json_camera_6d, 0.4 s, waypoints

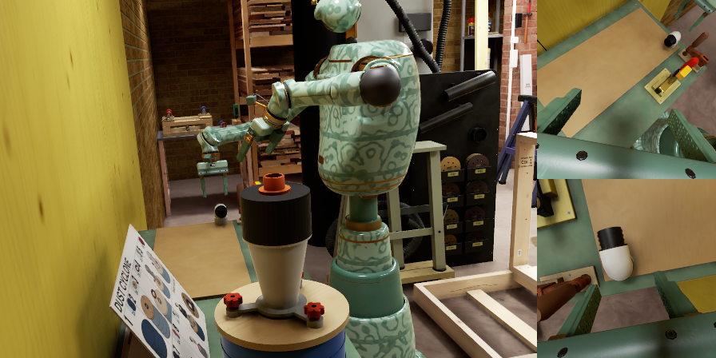R -201 54 1945, 10 99 3, -98 11 -17, 68. L -37 -74 1484, -40 70 59, 67 -21 71, 110. Base. Camera 1436, -6 -97 -24
{"right": {"position": [-0.201, 0.054, 1.945], "rotation": [0.168, 0.010, -0.986, -0.980, 0.108, -0.166], "gripper": 0.068}, "left": {"position": [-0.037, -0.074, 1.484], "rotation": [-0.621, -0.679, 0.391, 0.674, -0.208, 0.709], "gripper": 0.110}, "base": [0.000, 0.000, 0.000]}

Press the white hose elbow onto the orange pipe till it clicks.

{"right": {"position": [-0.184, 0.104, 1.949], "rotation": [0.169, 0.012, -0.986, -0.980, 0.106, -0.167], "gripper": 0.068}, "left": {"position": [-0.037, -0.074, 1.484], "rotation": [-0.621, -0.679, 0.391, 0.674, -0.208, 0.709], "gripper": 0.110}, "base": [0.000, 0.000, 0.000]}
